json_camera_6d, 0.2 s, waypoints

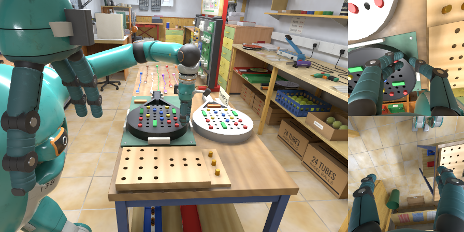R -128 20 256, -4 90 44, 4 -44 90, 126, tips 0 -75 146, 12 74 147, -12 74 147. L 36 17 796, -5 89 45, -15 44 -89, 11, tips 0 15 144, 12 -13 145, -12 -12 145. Base. Camera 445, 4 -90 -44
{"right": {"position": [-0.128, 0.020, 0.256], "rotation": [-0.998, -0.054, 0.019, 0.040, -0.439, 0.897], "gripper": 0.126, "thumb": [0.000, -0.075, 0.146], "index": [0.012, 0.074, 0.147], "middle": [-0.012, 0.074, 0.147]}, "left": {"position": [0.036, 0.017, 0.796], "rotation": [0.988, 0.110, -0.110, -0.148, 0.439, -0.886], "gripper": 0.011, "thumb": [0.000, 0.015, 0.144], "index": [0.012, -0.013, 0.145], "middle": [-0.012, -0.012, 0.145]}, "base": [0.000, 0.000, 0.000]}

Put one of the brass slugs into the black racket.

{"right": {"position": [-0.128, 0.020, 0.256], "rotation": [-0.998, -0.054, 0.018, 0.041, -0.440, 0.897], "gripper": 0.126, "thumb": [0.000, -0.075, 0.146], "index": [0.012, 0.074, 0.147], "middle": [-0.012, 0.074, 0.147]}, "left": {"position": [0.052, 0.026, 0.780], "rotation": [0.982, 0.125, -0.141, -0.182, 0.435, -0.882], "gripper": 0.014, "thumb": [0.000, 0.018, 0.146], "index": [0.012, -0.017, 0.147], "middle": [-0.012, -0.017, 0.147]}, "base": [0.000, 0.000, 0.000]}
